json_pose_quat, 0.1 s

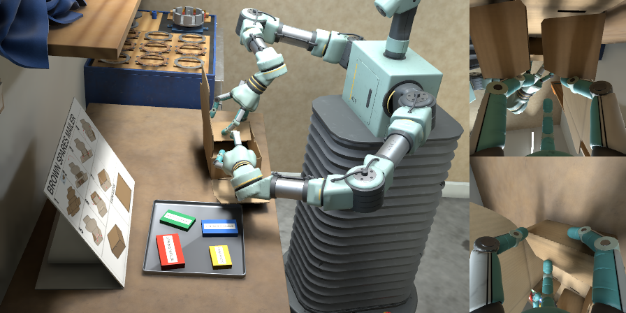R 523 -66 929, 57 -4 -82, -67 55 -50, 73, tips 0 -44 147, 39 22 147, -38 22 147. L 538 120 953, -6 -99 -14, 86 2 -51, 49, tips 0 32 146, 28 -17 146, -28 -16 147. Base. Camera 922 1489 1787, -24 -82 -52, -97 23 8
{"right": {"position": [0.523, -0.066, 0.929], "rotation": [0.255, -0.447, 0.842, -0.160], "gripper": 0.073, "thumb": [0.000, -0.044, 0.147], "index": [0.039, 0.022, 0.147], "middle": [-0.038, 0.022, 0.147]}, "left": {"position": [0.538, 0.120, 0.953], "rotation": [0.304, 0.393, 0.644, -0.581], "gripper": 0.049, "thumb": [0.000, 0.032, 0.146], "index": [0.028, -0.017, 0.146], "middle": [-0.028, -0.016, 0.147]}, "base": [0.000, 0.000, 0.000]}

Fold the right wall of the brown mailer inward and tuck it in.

{"right": {"position": [0.523, -0.063, 0.922], "rotation": [0.250, -0.470, 0.830, -0.167], "gripper": 0.071, "thumb": [0.000, -0.043, 0.147], "index": [0.037, 0.022, 0.147], "middle": [-0.036, 0.022, 0.147]}, "left": {"position": [0.538, 0.120, 0.942], "rotation": [0.302, 0.390, 0.646, -0.582], "gripper": 0.059, "thumb": [0.000, 0.039, 0.147], "index": [0.037, -0.015, 0.147], "middle": [-0.029, -0.016, 0.147]}}
